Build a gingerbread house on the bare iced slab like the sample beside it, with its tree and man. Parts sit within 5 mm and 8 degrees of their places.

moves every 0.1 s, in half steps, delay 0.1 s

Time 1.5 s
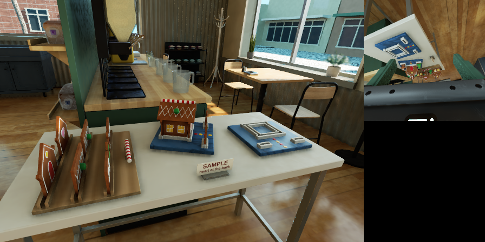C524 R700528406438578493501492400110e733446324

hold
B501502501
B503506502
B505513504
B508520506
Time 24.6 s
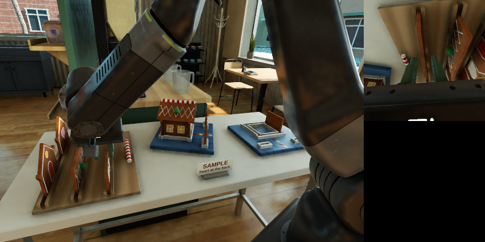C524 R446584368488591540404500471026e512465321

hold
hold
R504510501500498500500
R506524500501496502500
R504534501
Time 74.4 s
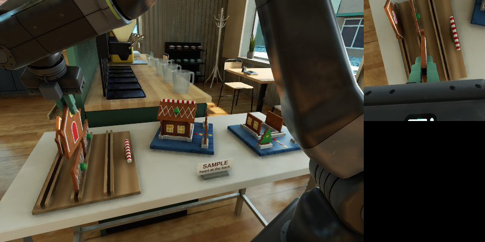C524 R431553376495589545599500511008e513464322

R609482543502526499500
R611486542502524499500
R611492542500524500500
R611494542500526500500
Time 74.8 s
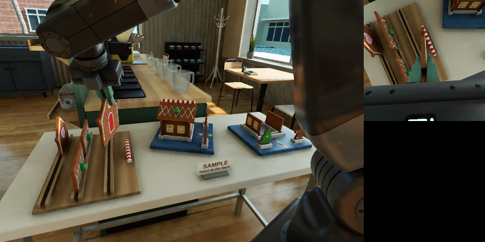C524 R451550384502589546600500496008e523458323

R611498542500526500500
R610500540499524498500
R611500542499524498500
R611500542500526500500
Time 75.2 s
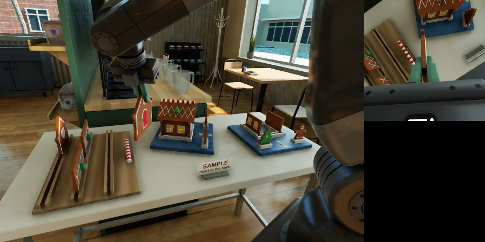C524 R477550394511589544597500475008e537453326

R610500540500526500500
R610500540502526499500
R608500541502526499500
R608500541500526500500
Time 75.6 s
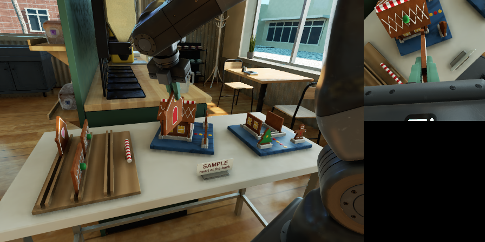C524 R500551403519589541590500457008e547450327

R608502541499524498500
R610502540499524498500
R608500541500524500500
R608500541502526499500
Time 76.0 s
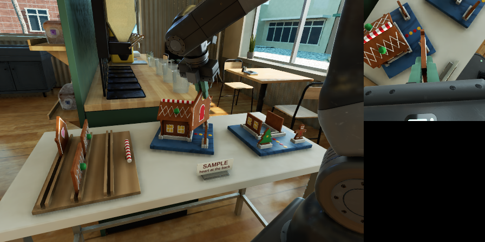C524 R520551411526589537582500443008e552449328

R608500541502526499500
R608502541500524500500
R608500541500524500500
R606500541501526498500
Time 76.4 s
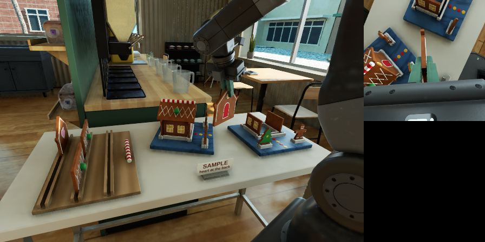C524 R546552420532590531569500427008e558449332

R606502541501526498500
R606504541502524499500
R606504541500524500500
R606504541499524498500
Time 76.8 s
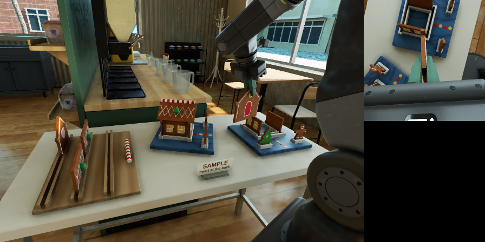C524 R566553428537589526556501417008e560450337

R606508541501524498500
R606510541502526499500
R604516540500524500500
R594520537499522498500
